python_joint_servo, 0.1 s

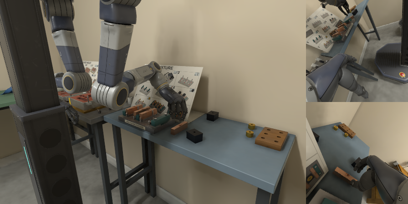R joints 88 -14 -107 88 -53 -102 102, 363 -178 893, 0 -7 -100, 3 -100 7, 28, tips 15 25 124, 23 68 126, 7 69 125, -10 40 66, -21 39 60. L joints 78 -13 30 93 24 -115 -151, 53 322 837, 0 0 -100, -70 71 0, 96, tips 15 12 123, 21 -106 124, 4 -106 125, -13 -107 122, -28 -104 102. Torso joints 735. Base. Camera -251 -640 1203, 68 67 -30, 69 -72 -4
right.servo_j([1.540, -0.246, -1.865, 1.530, -0.932, -1.788, 1.775])
right.gripper.move(0.028)
right.move_thumb(0.015, 0.025, 0.124)
right.move_index(0.023, 0.068, 0.126)
right.move_middle(0.007, 0.069, 0.125)
right.move_ring(-0.010, 0.040, 0.066)
right.move_little(-0.021, 0.039, 0.060)
left.servo_j([1.362, -0.222, 0.516, 1.624, 0.414, -2.006, -2.632])
left.gripper.move(0.096)
left.move_thumb(0.015, 0.012, 0.123)
left.move_index(0.021, -0.106, 0.124)
left.move_middle(0.004, -0.106, 0.125)
left.move_ring(-0.013, -0.107, 0.122)
left.move_little(-0.028, -0.104, 0.102)
torso.move(0.735)
base.move(0.000, 0.000, 0.000)

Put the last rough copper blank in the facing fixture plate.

right.servo_j([1.530, -0.266, -1.825, 1.502, -0.952, -1.757, 1.786])
right.gripper.move(0.029)
right.move_thumb(0.015, 0.024, 0.124)
right.move_index(0.023, 0.068, 0.125)
left.servo_j([1.362, -0.222, 0.516, 1.621, 0.413, -2.005, -2.633])
